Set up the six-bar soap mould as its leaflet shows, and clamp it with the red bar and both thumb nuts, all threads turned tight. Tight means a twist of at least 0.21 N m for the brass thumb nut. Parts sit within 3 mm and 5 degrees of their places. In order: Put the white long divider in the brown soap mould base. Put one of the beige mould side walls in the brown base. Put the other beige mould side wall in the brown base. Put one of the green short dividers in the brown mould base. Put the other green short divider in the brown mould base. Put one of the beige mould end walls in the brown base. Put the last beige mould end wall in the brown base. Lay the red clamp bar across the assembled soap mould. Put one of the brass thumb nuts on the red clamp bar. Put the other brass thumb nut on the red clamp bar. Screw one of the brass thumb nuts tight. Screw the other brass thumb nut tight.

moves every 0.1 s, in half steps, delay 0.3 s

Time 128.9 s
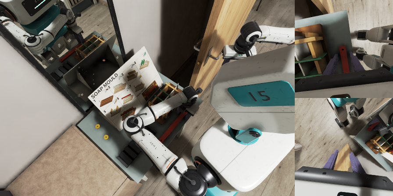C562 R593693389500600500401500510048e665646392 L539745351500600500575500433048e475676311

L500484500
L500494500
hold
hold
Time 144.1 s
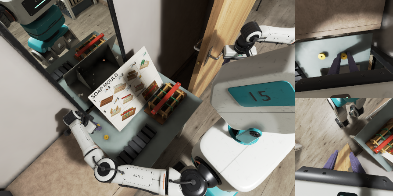C562 R593693389500600500401500510048e665646392 L412748334513598516422500563026e452675267

L518424483
L536412464500502500500
L559424441500504500500
L578444426501506497500
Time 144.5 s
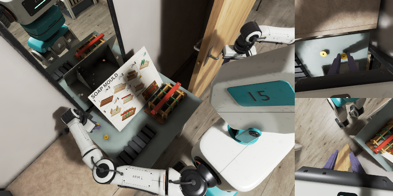C562 R593693389500600500401500510048e665646392 L413739333512598516422500563026e451671263

L594460425499508496500
L604468440498510497500
L614474480498512497500
L619480520498514497500
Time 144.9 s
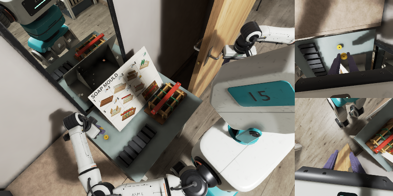C562 R593693389500600500401500510048e665646392 L429725319512598517425498566026e452667240

Re500500500 L615486551499516498500e490490535
L610490568501516497500e487490564
L605492579501516497500e487494578
L599494583501514497500e491498595
